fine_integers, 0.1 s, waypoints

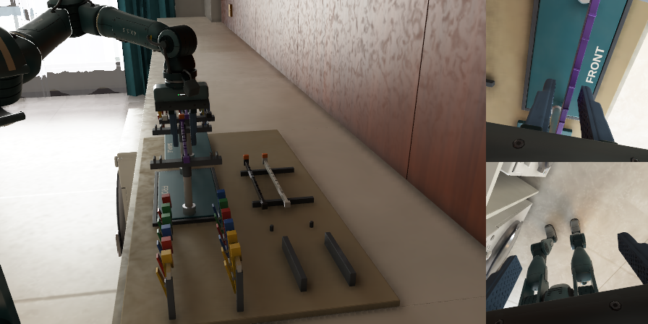R 395 -133 258, 0 0 -100, 0 -100 0, 110. L 209 529 143, 0 0 -100, -72 -70 -1, 27. Base. Camera 878 -189 481, -54 75 -37, 82 58 -2
39486,-13306,25771,-31407,25,-5,11000,20867,52922,14344,-28884,12218,-3,2701,0,0,0

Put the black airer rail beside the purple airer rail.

39489,-13305,25763,-31407,26,-3,11000,21405,53360,16862,-28907,12209,-63,2701,-5,-9,1
